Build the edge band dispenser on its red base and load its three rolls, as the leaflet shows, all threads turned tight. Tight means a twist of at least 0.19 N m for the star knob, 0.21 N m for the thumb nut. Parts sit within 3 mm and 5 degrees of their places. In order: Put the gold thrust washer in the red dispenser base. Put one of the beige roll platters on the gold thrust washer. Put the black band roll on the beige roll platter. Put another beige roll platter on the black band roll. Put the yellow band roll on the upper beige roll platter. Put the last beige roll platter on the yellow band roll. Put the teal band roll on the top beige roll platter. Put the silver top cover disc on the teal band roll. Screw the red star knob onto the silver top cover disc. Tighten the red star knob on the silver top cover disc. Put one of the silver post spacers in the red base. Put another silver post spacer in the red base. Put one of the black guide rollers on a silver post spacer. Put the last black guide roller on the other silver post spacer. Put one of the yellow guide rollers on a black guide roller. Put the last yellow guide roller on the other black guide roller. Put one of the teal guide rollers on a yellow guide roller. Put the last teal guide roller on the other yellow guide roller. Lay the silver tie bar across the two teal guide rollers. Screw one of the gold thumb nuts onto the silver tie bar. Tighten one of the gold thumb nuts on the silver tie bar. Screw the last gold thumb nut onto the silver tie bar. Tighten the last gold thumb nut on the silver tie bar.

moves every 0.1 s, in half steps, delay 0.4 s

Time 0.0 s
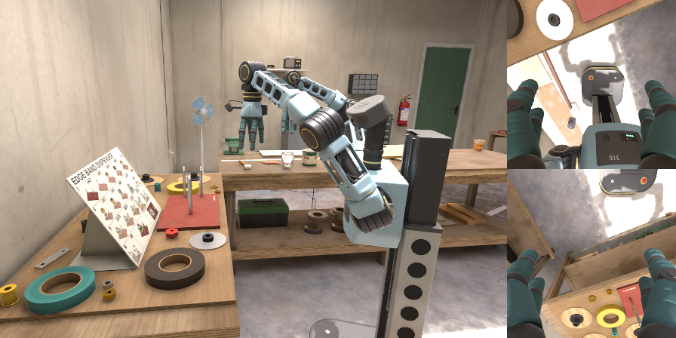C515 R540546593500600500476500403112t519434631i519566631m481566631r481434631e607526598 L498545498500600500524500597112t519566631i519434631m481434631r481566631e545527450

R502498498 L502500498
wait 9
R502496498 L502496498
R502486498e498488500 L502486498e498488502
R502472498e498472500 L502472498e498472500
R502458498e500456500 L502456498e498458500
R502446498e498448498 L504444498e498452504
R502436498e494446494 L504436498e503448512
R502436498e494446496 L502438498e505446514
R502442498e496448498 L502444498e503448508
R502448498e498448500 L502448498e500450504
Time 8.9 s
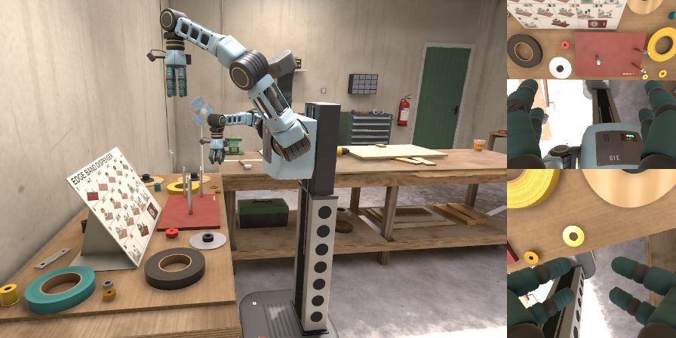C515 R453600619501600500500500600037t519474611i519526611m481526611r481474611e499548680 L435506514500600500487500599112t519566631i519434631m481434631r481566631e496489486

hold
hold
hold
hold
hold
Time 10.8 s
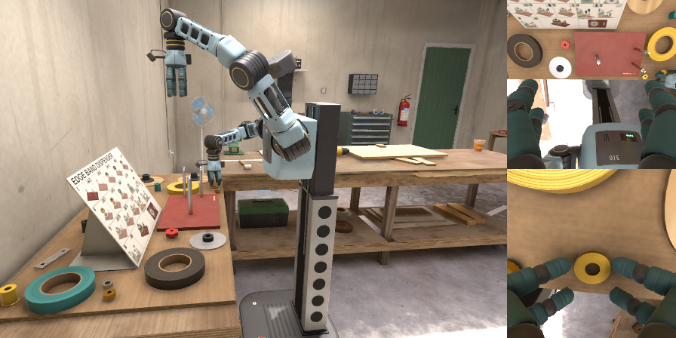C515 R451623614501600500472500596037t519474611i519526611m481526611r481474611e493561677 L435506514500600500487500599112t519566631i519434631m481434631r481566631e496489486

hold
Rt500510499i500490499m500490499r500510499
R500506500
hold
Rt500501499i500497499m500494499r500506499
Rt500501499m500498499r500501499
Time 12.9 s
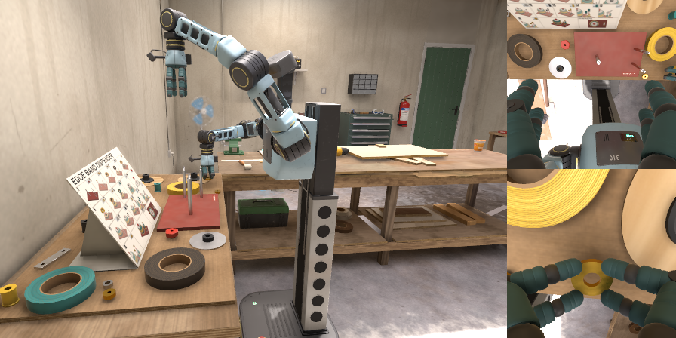C515 R438613622501600500472500596016t519484608i519517608m481517608r481484608e491559676 L435506514500600500487500599112t519566631i519434631m481434631r481566631e496489486

R466516568
R481518545
R493512522
hold
hold
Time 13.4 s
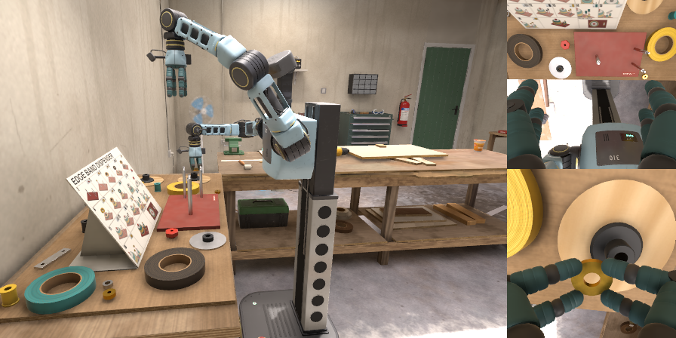C515 R422610640501600499472501596016t519484608i519517608m481517608r481484608e490558676 L435506514500600500487500599112t519566631i519434631m481434631r481566631e496489486

R502500498
hold
hold
R502510498
R500522498
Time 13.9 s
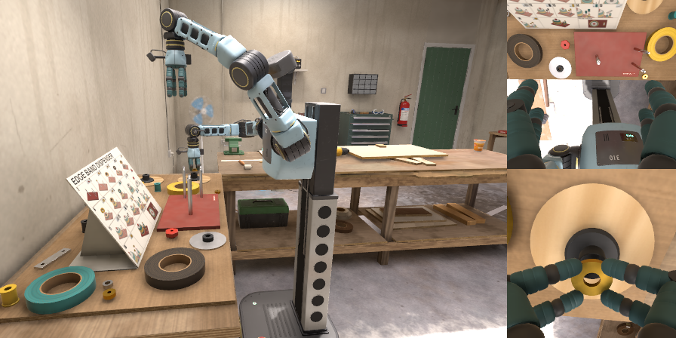C515 R420612645500600500472500596016t519484608i519517608m481517608r481484608e490558676 L435506514500600500487500599112t519566631i519434631m481434631r481566631e496489486

R500520498
hold
hold
hold
hold
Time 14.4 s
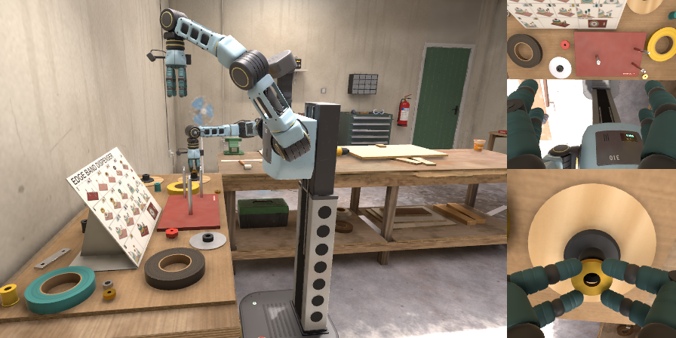C515 R420614645500600500472500596016t519484608i519517608m481517608r481484608e490559676 L435506514500600500487500599112t519566631i519434631m481434631r481566631e496489486

Rt500501499i500498499m500498499r500502499
Rt500500501i500500501m500500501r500500501
Rt500498500i500502500m500502500r500498500
Rt500495500i500505500m500505500r500495500
Rt500490502i500509502m500509502r500491502
Rt500488506i500511506m500511506r500488506
Rm500509505
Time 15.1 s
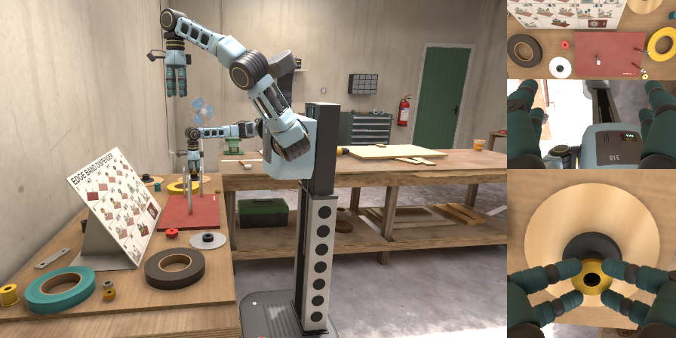C515 R420615644500600500472500596017t519484608i519517608m481517609r481484608e490559676 L435506514500600500487500599112t519566631i519434631m481434631r481566631e496489486

Ri500506504
Rt500498501
hold
Rr500499500
hold
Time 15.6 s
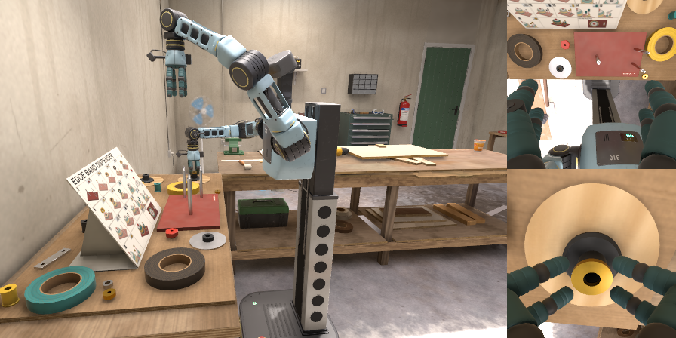C515 R420615644500600500472500596042t519471614i519529614m481529614r481471614e490559676 L435506514500600500487500599112t519566631i519434631m481434631r481566631e496489486

hold
hold
R502490498
R502476498
R504470498
R504478498
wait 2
R502498500
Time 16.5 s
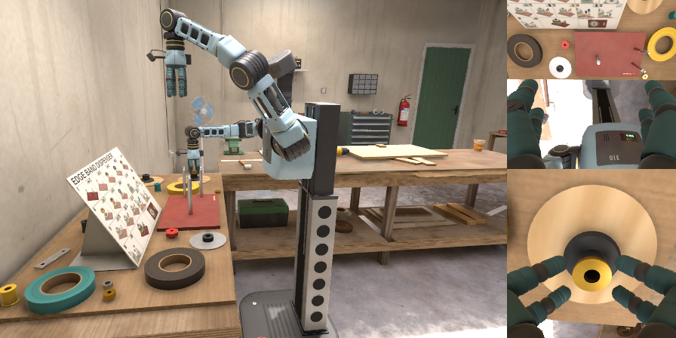C515 R420612644500600500472500596044t519470614i519530614m481530614r481470614e490559676 L435506514500600500487500599112t519566631i519434631m481434631r481566631e496489486

hold
Rt500498502i500502502m500502502r500498502
Rt500490510i500510510m500510510r500490510
Rt500478516i500523516m500523516r500477516
Rt500471513i500530514m500531514r500470514
Rt500476507i500526508m500527508r500474508
Ri500516502
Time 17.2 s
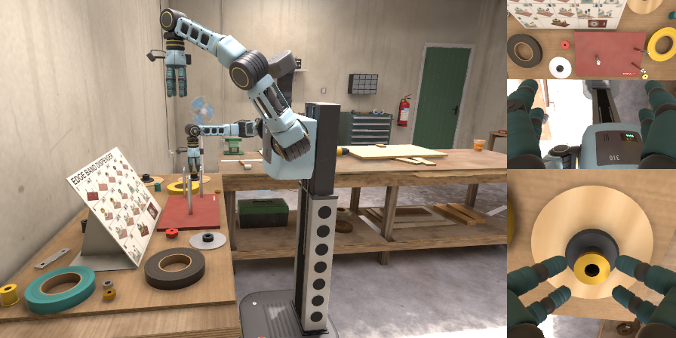C515 R420611644500600500472500596047t519468616i519531615m481531615r481469615e490558676 L435506514500600500487500599112t519566631i519434631m481434631r481566631e496489486

Rt500494500
hold
hold
R502470498t500512500i500488500m500487500r500512500
R502446498500504498500
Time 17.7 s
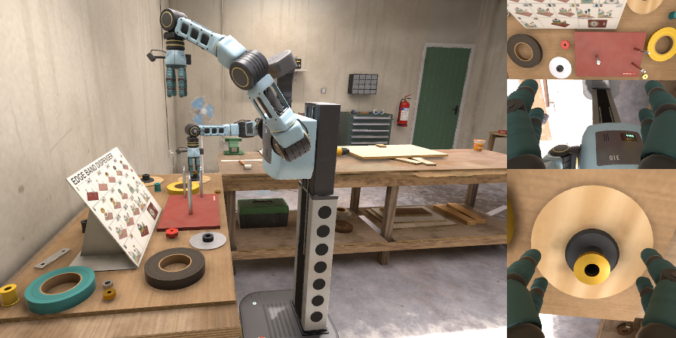C515 R420611644500600500472500596112t519435631i519565631m481565631r481435631e490558676 L435506514500600500487500599112t519566631i519434631m481434631r481566631e496489486

R500438498501528486500t500511500i500489500m500489500r500511500
R500446498502556474500t500510499i500489499m500489499r500510499e448512471
R498460498502578462500t500511500i500489500m500489500r500511500e440504466
R498468500499586458500t500511500i500489500m500488500r500511500e446490469
R500470500493588458500t500512500i500488500m500488500r500511500e454482475
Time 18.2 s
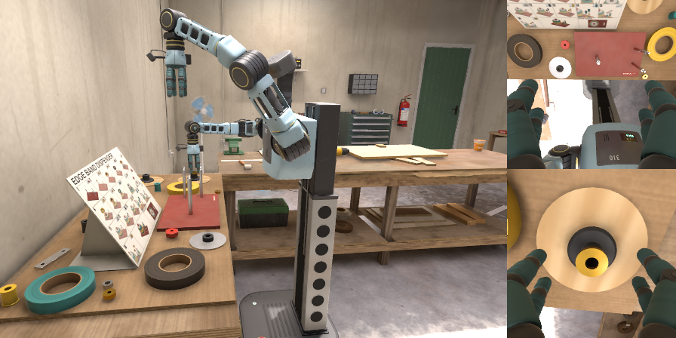C515 R420604645502600500477500597093t519446631i519555631m481555631r481445632e488558675 L435506514500600500487500599112t519566631i519434631m481434631r481566631e496489486

R500472502489590461500t500503500i500495500m500495500r500505500e471476484
R502472504484590463500t500516497i500474496m500475496r500525496e481480491
R502474504478590465500t500501500i500498500m500498500r500502500
R502474504474586470500t500518497i500475495m500475495r500525495
R502474504472582474500t500496501i500507501m500507501r500493501
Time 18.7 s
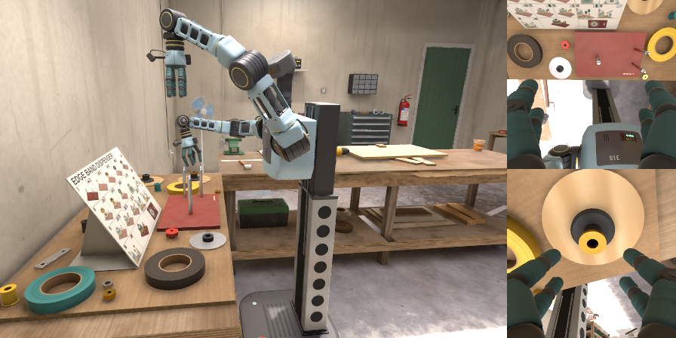C515 R420597644529595486540501591063t519461631i519540631m481540631r481459631e478556670 L435506514500600500487500599112t519566631i519434631m481434631r481566631e496489486

R504478504475568482500
R504488504477552487500
R504508504482540493500r500494500
R504528504486532495500m500503500
R504548502492520497500
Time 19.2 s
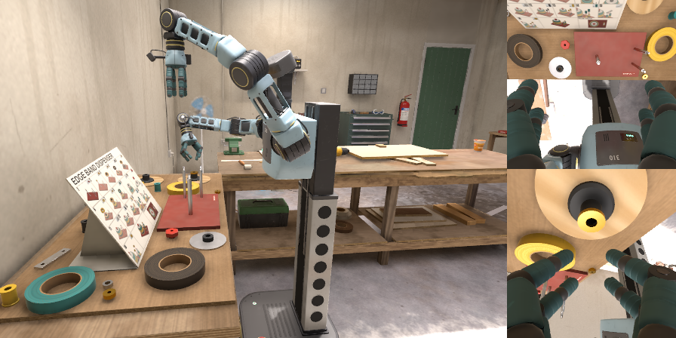C515 R420591645528581449587500548045t519468631i519529631m481529631r481470631e481554672 L435506514500600500487500599112t519566631i519434631m481434631r481566631e496489486

R504554500496510498500
R502540500
hold
hold
R504500498
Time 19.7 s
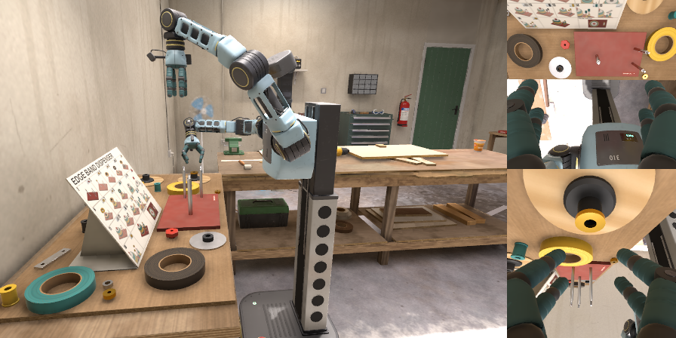C515 R420598645519574435596500528055t519464631i519535631m481536631r481464631e486555675 L435506514500600500487500599112t519566631i519434631m481434631r481566631e496489486

hold
R504502496
R505514486
R509530477
R507538480
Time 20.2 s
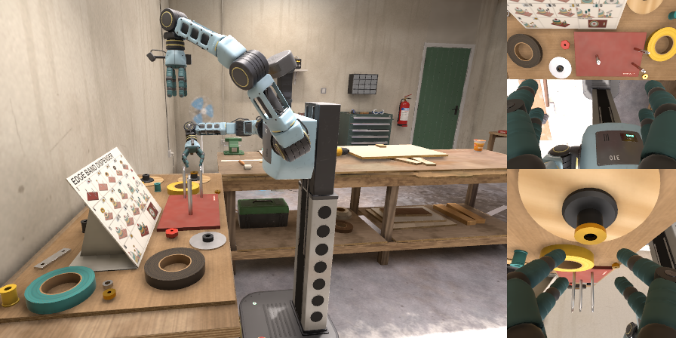C515 R420601645519574435596500528055t519464631i519535631m481536631r481464631e486556675 L435506514500600500487500599112t519566631i519434631m481434631r481566631e496489486

R505538488
R504526494
hold
hold
hold
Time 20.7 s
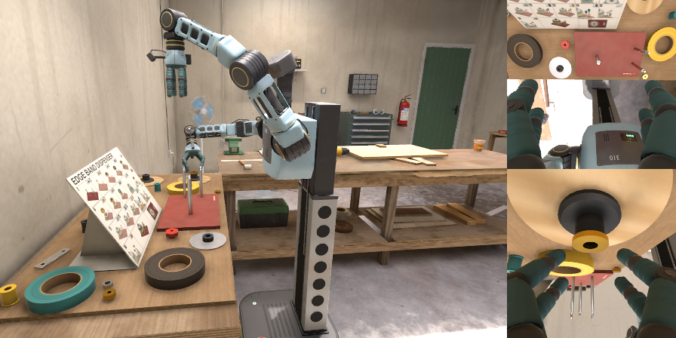C515 R421607642519574435596500528055t519464631i519535631m481536631r481464631e487557675 L435506514500600500487500599112t519566631i519434631m481434631r481566631e496489486

hold
R500498500t500512500i500488500m500488500r500512500
hold
R500498500t500512500i500488500m500488500r500512500
Ri500494500m500495500r500505500
Rt500500499i500500499m500495500r500505500
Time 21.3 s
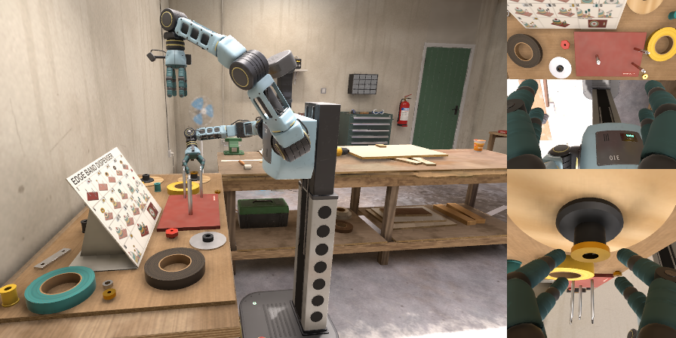C515 R421609642519574435596500528051t519467631i519534631m481534631r481466631e487558675 L435506514500600500487500599112t519566631i519434631m481434631r481566631e496489486

Rt500504499i500494498m500496499r500504499
Rt500508497i500487496m500491497r500509497
R502494498t500512497i500481495m500486495r500514495
R502480498t500512497i500481495m500487496r500513496
R504464496t500512497i500480494
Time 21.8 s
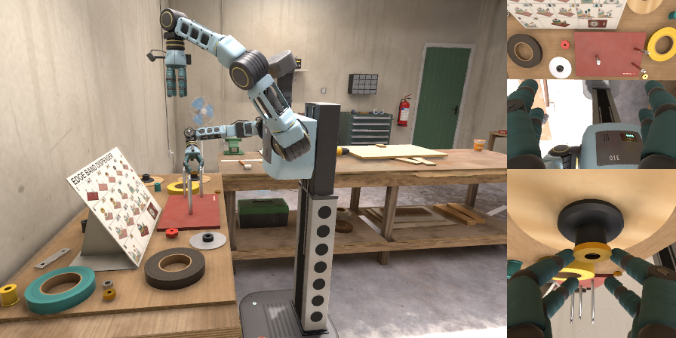C515 R421608642519574435596500528036t519475631i519527631m481522631r481478631e487558675 L435506514500600500487500599112t519566631i519434631m481434631r481566631e496489486

R505460488m500496499r500504499
R506462472
R506458441500506500500
R508448411500510500500
R513440387500516500500
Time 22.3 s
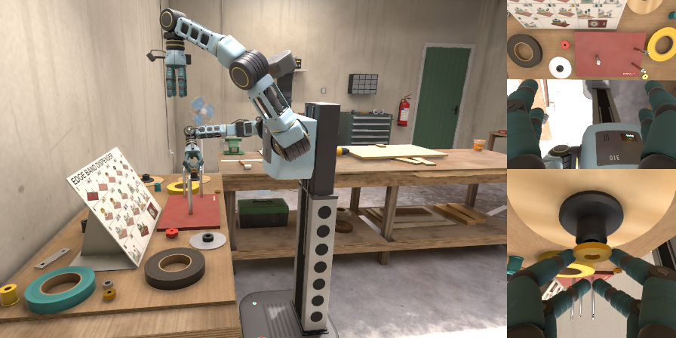C515 R421604642518574435596500528034t519476631i519526631m481508627r481492627e487557675 L435506514500600500487500599112t519566631i519434631m481434631r481566631e496489486

R516434375500522500500
R518430369498526500500
R519428366498528500500
R519430366498530500500
R521432366498530500500
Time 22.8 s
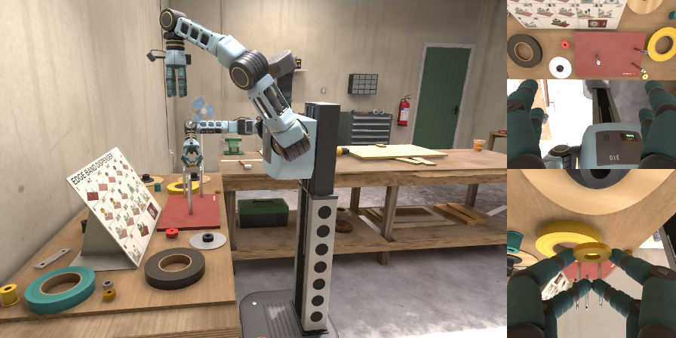C515 R422593623513575435598500519034t519476631i519526631m481508627r481492626e490554677 L435506514500600500487500599112t519566631i519434631m481434631r481566631e496489486

R521432364498532500500e463498482
R523434362498532500500
R525440360498534500500
R527446358498532500500
R529456356498532500500
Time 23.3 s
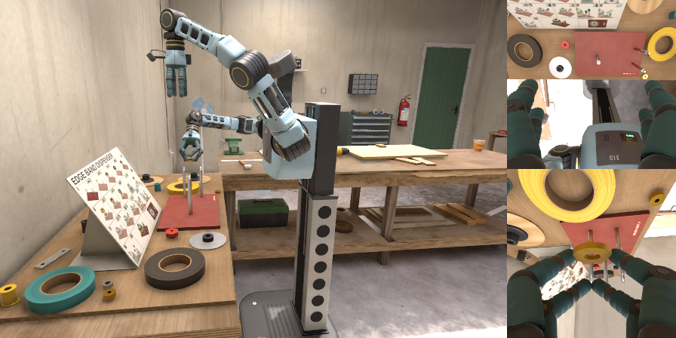C515 R425578594498575434600500497034t519476631i519526631m481508627r481492626e486553675 L435506514500600500487500599112t519566631i519434631m481434631r481566631e496489486

R531466354498532502500
R532478352498530502500
R534486351498528502500
R534494349498526502500
R534502351498524500500
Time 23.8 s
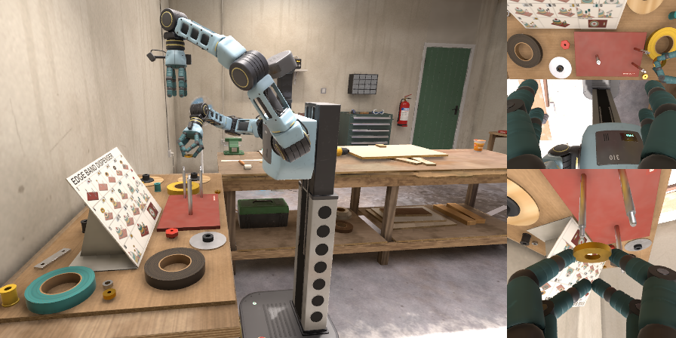C515 R430568563482575436596500472034t519476631i519526631m481507627r481492626e469553663 L435506514500600500487500599112t519566631i519434631m481434631r481566631e496489487

R533508364498520500500
R528514380498514502500
R523518414498508502500
R515518447
R508514475
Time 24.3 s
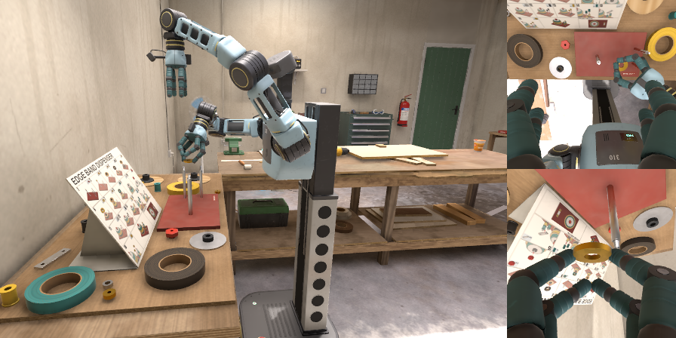C515 R436567531470575441589500455034t519476631i519526631m481508627r481492626e452551635 L435506513500600500487500599112t519566631i519434631m481434631r481566631e496489487

hold
hold
hold
hold
hold
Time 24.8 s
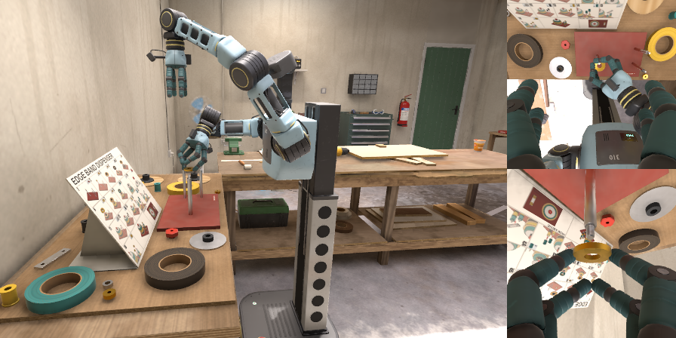C515 R439571519468574441588500452034t519476631i519526631m481508627r481492626e449551624 L435506513500600500487500599112t519566631i519434631m481434631r481566631e496489486

hold
R502500502
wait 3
R500514502
R500532502e503512508
R500546502e503514512
R502550502e504522506
R502560502e505528510
R502572502
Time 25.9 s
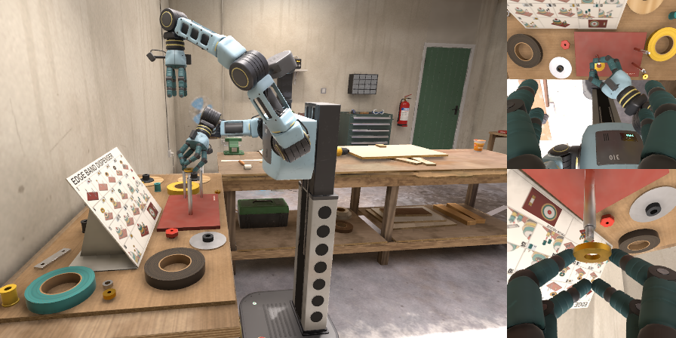C515 R439572519468574441588500452034t519476631i519526631m481508627r481492626e449552624 L435506513500600500487500599112t519566631i519434631m481434631r481566631e496489486

R502582500
R504584500
R504584502
R504584502
R502582500
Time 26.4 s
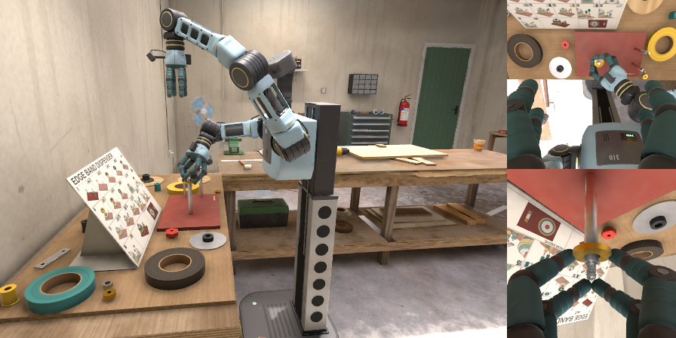C515 R439586519468574441588500452034t519476631i519526631m481508627r481492626e450559626 L435506513500600500487500599112t519566631i519434631m481434631r481566631e496489487

R502580500e512534503
R502566500e510526501
R504550502e508520501
R504530502
hold
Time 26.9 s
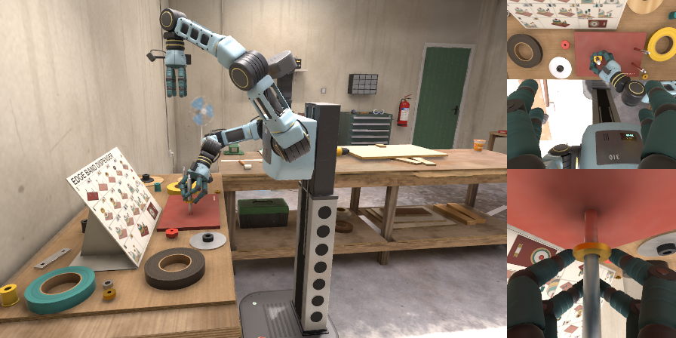C515 R439605519468574441588500452033t519476631i519526631m481508627r481492626e453568627 L435506513500600500487500599112t519566631i519434631m481434631r481566631e496489487

hold
hold
Rt500509498i500486497
Rt500503499i500495499
Rt500499500i500501500m500501500r500499500
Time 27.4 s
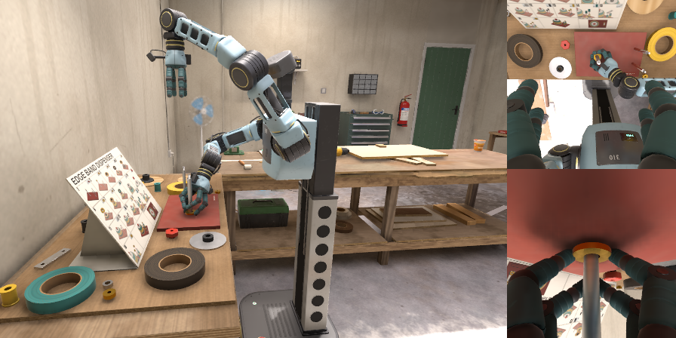C515 R439614519468574441588500452033t519476631i519525631m481508627r481492626e454571628 L435506513500600500487500599112t519566631i519434631m481434631r481566631e496489486

Rt500497500i500503500m500503500r500497500
Rt500495500i500505500m500506501r500494501
Rt500486500i500515500m500522504r500478504
Rt500489500i500513500m500523504r500477504
Rt500495500i500509500m500520503r500480503
Ri500501500
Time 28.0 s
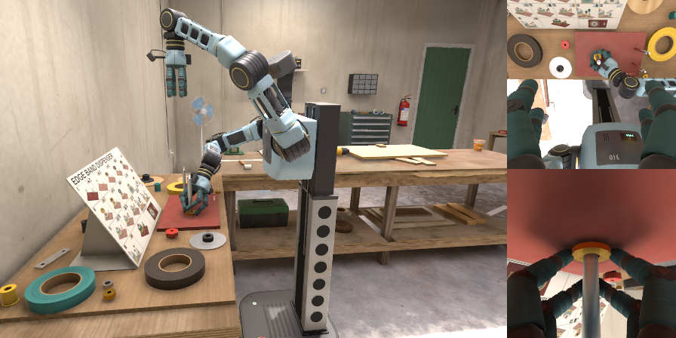C515 R439613519468574441588500452040t519472631i519528631m481510627r481490627e454571628 L435506513500600500487500599112t519566631i519434631m481434631r481566631e496489486

Rt500502500i500497500m500506501r500494501
Rm500503500r500497500
Rm500502500r500498500
hold
hold
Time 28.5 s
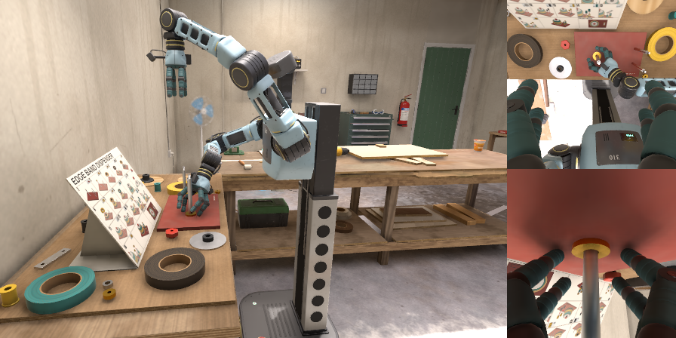C515 R439613519468574441588500452058t519464631i519538631m481534631r481466631e454571627 L435506513500600500487500599112t519566631i519434631m481434631r481566631e496489486

R502496502
R507480512
R514460523
R523432541
R530408556e499454552
R531392572e504442564
R525384583e513438573
R514386591e524436585
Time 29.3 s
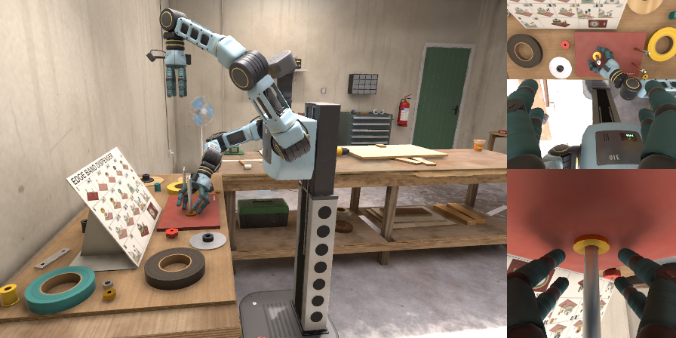C515 R440609521468574441588500452057t519464631i519537631m481536631r481464631e454569631 L435506513500600500487500599112t519566631i519434631m481434631r481566631e496489486

R498392598
R479406606
R457420609500502500500
R437442610500512500500
R419462609500526500500
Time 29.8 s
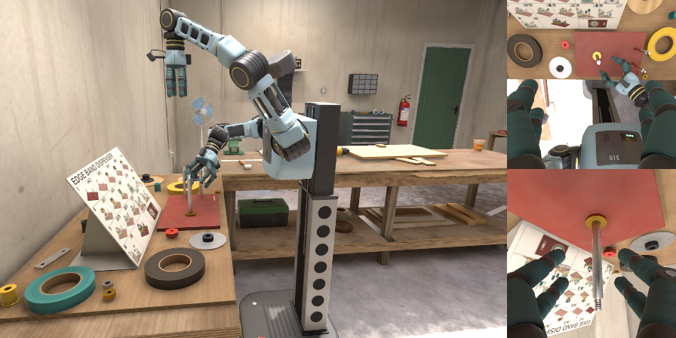C515 R445586539467574441587500451056t519464631i519537631m481536631r481464631e458556648 L435506513500600500487500599112t519566631i519434631m481434631r481566631e496489486

R405480604502542500500
R396492601502554500500
R394502599502562500500
R394508597500566500500e513494509
R394512597500570500500e504496504
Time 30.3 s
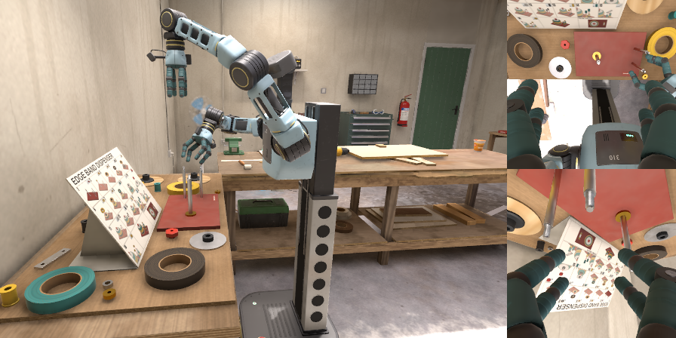C515 R432572563462574444583500444056t519464631i519537631m481536631r481464631e472550666 L435506514500600500487500599112t519566631i519434631m481434631r481566631e496489486

R394514597500570502500
R394520597502568502500
R396526597502564502500
R398532599502558502500
R400538599502550502500
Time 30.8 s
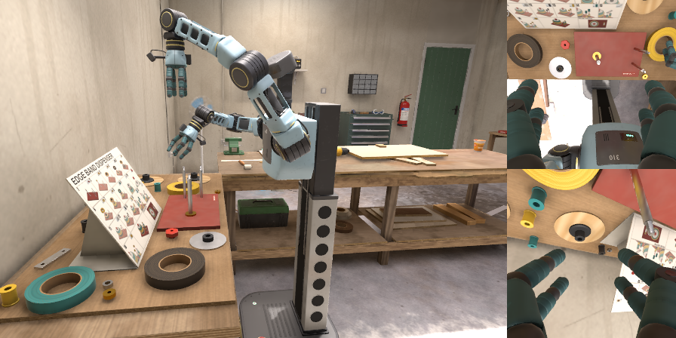C515 R408573585442574468548499412056t519464631i519537631m481536631r481464631e475549669 L435506514500600500487500599112t519566631i519434631m481434631r481566631e496489486

R400544599502534502500
R402550599
R406558598e493514492
R410564596e489512489
R419572585
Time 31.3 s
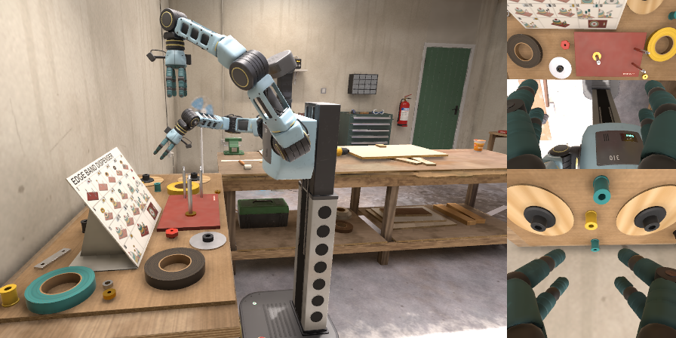C515 R385579608434575496506500400056t519464631i519537631m481536631r481464631e472552666 L435506514500600500487500599112t519566631i519434631m481434631r481566631e496489486

R433576573500500502500
R457572549
R478562526
R493540509
hold
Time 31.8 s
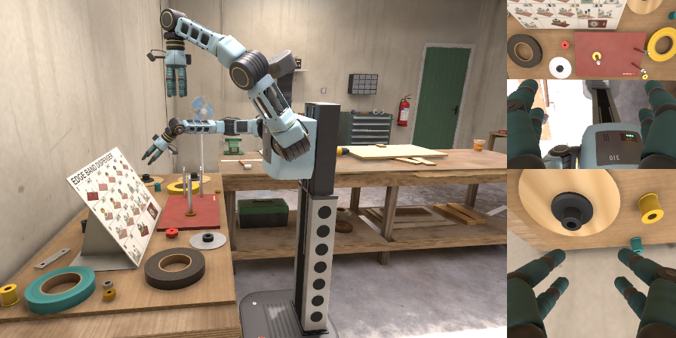C515 R365593628434575499502500400056t519464631i519537631m481536631r481464631e469555663 L435506514500600500487500599112t519566631i519434631m481434631r481566631e496489486

R502504500
hold
hold
R490514499
R480530497
